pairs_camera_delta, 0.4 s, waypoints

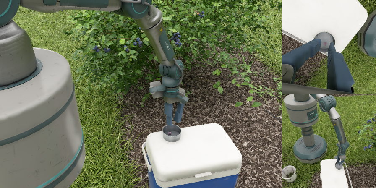R 128 122 1216, 3 91 42, -88 22 -41, 24. Camera 1188, -3 -84 -54

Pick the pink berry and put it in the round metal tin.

position x=-2 y=-44 z=-28 rotation rx=-0.5 ry=+0.0 rz=+0.3 grip=+21
